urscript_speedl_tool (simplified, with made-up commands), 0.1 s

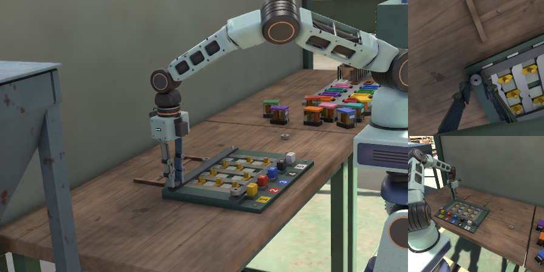R -120 599 1634, 0 100 0, 62 0 79, 27. Base. Camera 1539, -2 28 96, 100 6 0

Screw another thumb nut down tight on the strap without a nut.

speedl(in_tool([0.000, 0.000, 0.000, 0.00, 0.00, 0.00]), a=5)
rq_move(255)
set_base([0.000, 0.000, 0.00])
